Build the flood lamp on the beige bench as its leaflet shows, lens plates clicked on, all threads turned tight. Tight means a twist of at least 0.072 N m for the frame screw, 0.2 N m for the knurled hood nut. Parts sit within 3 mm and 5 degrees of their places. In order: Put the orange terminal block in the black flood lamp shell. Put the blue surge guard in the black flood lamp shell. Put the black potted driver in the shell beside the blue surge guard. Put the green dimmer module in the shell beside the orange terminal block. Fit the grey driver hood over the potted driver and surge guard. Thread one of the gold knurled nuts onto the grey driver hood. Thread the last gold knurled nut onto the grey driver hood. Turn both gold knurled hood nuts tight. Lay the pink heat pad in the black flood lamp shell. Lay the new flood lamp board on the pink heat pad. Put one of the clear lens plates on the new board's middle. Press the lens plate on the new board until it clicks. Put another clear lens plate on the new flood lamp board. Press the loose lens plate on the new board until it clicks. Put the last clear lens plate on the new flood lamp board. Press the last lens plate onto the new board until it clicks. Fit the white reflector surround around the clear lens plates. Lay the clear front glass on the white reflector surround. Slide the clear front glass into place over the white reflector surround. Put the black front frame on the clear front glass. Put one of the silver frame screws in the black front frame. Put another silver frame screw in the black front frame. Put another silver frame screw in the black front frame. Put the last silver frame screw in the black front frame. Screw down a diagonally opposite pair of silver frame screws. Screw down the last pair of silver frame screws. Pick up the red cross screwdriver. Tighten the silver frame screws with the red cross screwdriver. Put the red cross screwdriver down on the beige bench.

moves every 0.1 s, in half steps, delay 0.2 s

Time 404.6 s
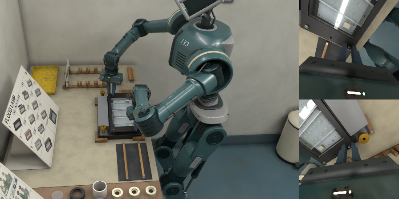C537 R465774618500600500400500496016e500703684 L502774551500600500575500566016e511703477

R500500500500384500500 L500500500500376500500
R500500500502384501500 L500502500502376501500
R500500500502384501500e492480500 L500502500499376502500
R499498498500384500500 L500500500499376502500
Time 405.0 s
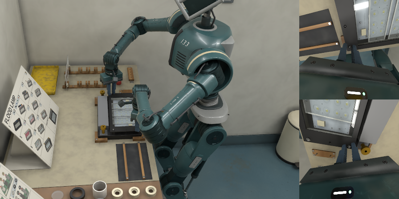C537 R465774618500600500435500424016e498701684 L502774551500600500496500600016e516710477

R500500500500384500500 L500500500500376500500
R500502500500386500500 L500502500502376501500e524532502
R500500500500386500500 L500502500499376502500
R500500500502384501500 L500500500499378502500
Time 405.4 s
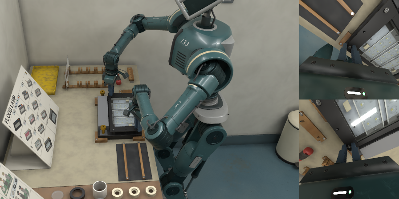C537 R465774618500600500502500400016e497697684 L502774551500600500427500569016e521717477

R500500500502384501500 L500502500500416500500
R500500500500388500500e492482498 L500500500500464500500
R500500500500422500500
R498498499500466500500
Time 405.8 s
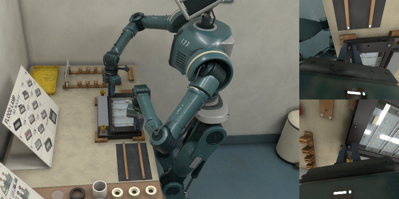C537 R465774618500600500574500433016e495694683 L502774550500600500401500515016e525722478

L500500500500500500500
R500500500500500500500
R500500500500500500484 L500500500500500500484
hold
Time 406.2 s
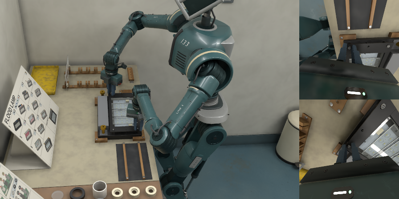C537 R465774618500600500584500445016e495693683 L502774551500600500401500515016e525722479

hold
hold
R500500500500504500500 L502500499500504500500
R500500500500538500500 L502500499500540500500
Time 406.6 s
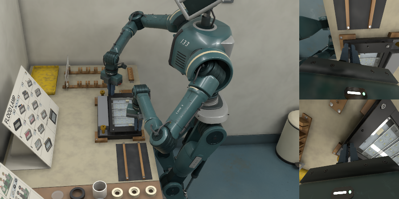C537 R465774618500600500584500445008e495693683 L502774551500600500401500515008e524722479

R500500500500580500500 L502500501501588498500
R500500500498608499500 L502500501499618498500e471464492
R500500500498614499500 L504500499498624499500
R500500500500616500500 L504500499498624499500
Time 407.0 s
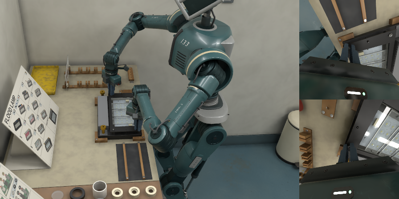C537 R465774618500600500550500413008e496695683 L502774551500600500421500561008e521718477

R500500500500616500500 L504500499499624498500e472462497
R500500500500616500500 L504500499499626498500
R500500500500616500500e504508501 L504500499499626498500
R500500500499616502500 L505500497499626498500
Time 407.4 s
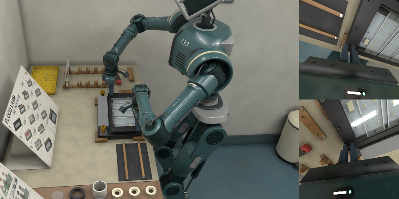C537 R465774618500600500470500405008e497699684 L502774551499600500497500600008e516710477

R500500500499614502500 L505500497496624499500
R500500500498616499500 L505500497496624499500e476462504
R500500500498616499500 L505500497496624499500
R500500500500616500500 L503500497499626498500
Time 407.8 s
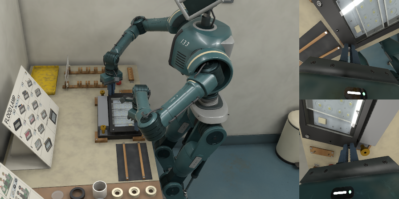C537 R465774618500600500409500458008e499701684 L502774551499600501576500565008e511703477

R500500500500614500500 L503500495499626498500
R500500500500616500500 L503500495498626499500e479462509
R500500500500616500500e506512502 L501500496496624499500
R499500502500616500500 L501500496496624499500
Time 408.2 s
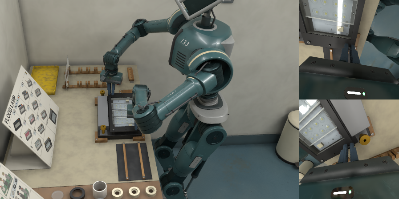C537 R465774618500600500408500538008e500705683 L502774551500600501598500481008e507696478

R499500502500616500500 L501500496498624499500
R499500502499616502500 L501500496498626499500
R499500502499616502500 L501500498498626499500e479456517
R499500502500616500500 L499500498498626499500
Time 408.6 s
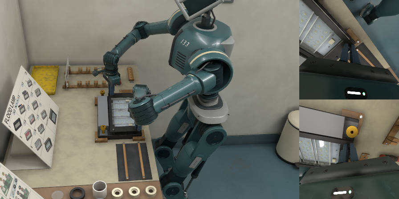C537 R465774618500600500466500594008e502708683 L502774551500600500548500412008e503689481

R501500502498616499500e509514498 L499500498498624499500
R501500502500616500500 L498500499499624502500
R501500502500616500500 L500500500499624502500
R501500502500616500500 L499500502498624501500
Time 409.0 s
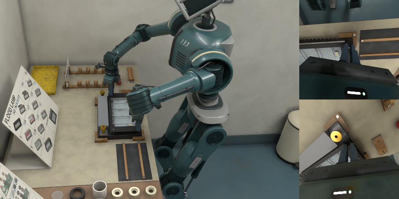C537 R465774618500600500546500589008e504712683 L502774550500600500461500408008e500681485

R501500502500614500500 L499500502498620499500
R501500502500614500500e512518495 L499500502500586500500
R501500502500612500500 L501500502500538500500
R501500502500578500500
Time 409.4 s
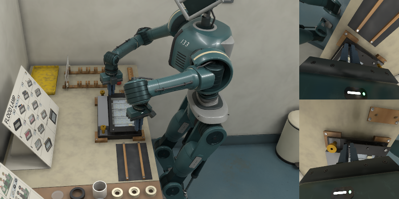C537 R465774618500600500599500516008e506717681 L502774550500600500406500465008e497675489

R501500502500536500500
hold
hold
R500500500500500500500
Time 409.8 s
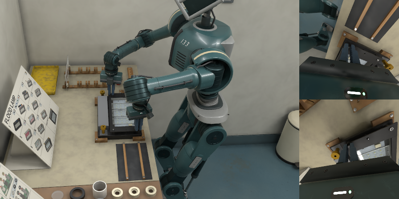C537 R465774618500600499600500490008e508719680 L502774550500600500406500466008e497675489

hold
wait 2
R500500500500500500510 L501500502502500501510
R500500500500500500508 L501500502502500501508
R500500500500498500500 L500500500500498500500
